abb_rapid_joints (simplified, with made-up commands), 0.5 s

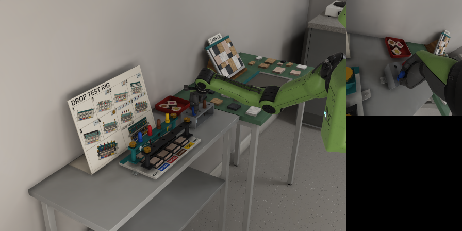R joints 35 37 64 -81 55, 563 -559 73, 0 0 -100, 31 -95 0, 8, tips 15 34 124, 23 63 125, 6 52 124, -10 40 62. Torso joints 767. Base. Camera 427 1174 972, 12 -87 -47, -99 -13 0
MoveAbsJ [34.6,36.8,63.8,-81.2,55.3], v10, fine, tool0;
g_MoveTo 7.8;
Set_thumb [15.3,34.4,123.6];
Set_index [23.3,62.6,124.7];
Set_middle [5.9,51.8,124.3];
Set_ring [-10.0,40.2,62.4];
Set_torso [767.2];
Set_base [0.0,0.0,0.0];

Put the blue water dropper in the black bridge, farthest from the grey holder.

g_MoveTo 0.0;
Set_thumb [16.1,42.5,121.8];
Set_index [22.9,58.7,124.0];
Set_middle [5.9,47.8,123.2];
Set_ring [-10.0,40.3,63.7];
Set_base [-0.1,0.0,0.0];
